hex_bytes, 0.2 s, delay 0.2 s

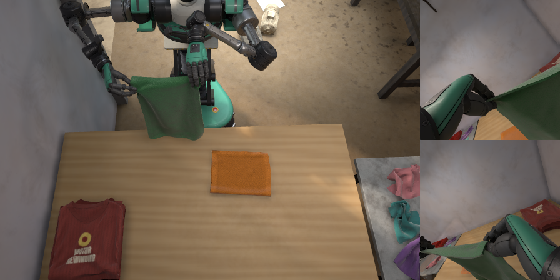R -287 963 631, 91 34 -23, -21 -9 -97, 0, tips 14 37 125, 22 51 126, 4 50 126, -13 47 122, -28 49 110. L -55 926 635, 8 81 -58, 4 58 82, 0, tips 16 -39 125, 22 -54 127, 4 -54 127, -13 -47 122, -28 -49 109. Base. Camera 2176, 0 92 40, 100 0 0

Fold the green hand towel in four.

800800800800800800FFF800800800800800800800800800800800800800800800800800800800800800FFF80080080080080080080080080080080080080080080063F804803
